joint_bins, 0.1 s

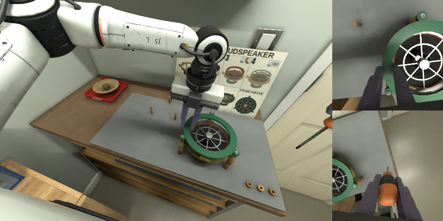R joints 141 51 -117 98 -58 101 71, 416 -287 292, 0 0 -100, -48 -88 0, 29. L joints 110 13 -103 92 -72 83 -108, 436 21 129, 1 5 -100, -6 -100 -5, 21. Torso joints 385. Base. Head 15 45. Camera 149 21 476, 68 18 -71, 26 -97 0

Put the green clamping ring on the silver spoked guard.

128 128 128 128 128 128 128 38 128 128 128 128 128 128 128 17 128 128 128 128 128 128
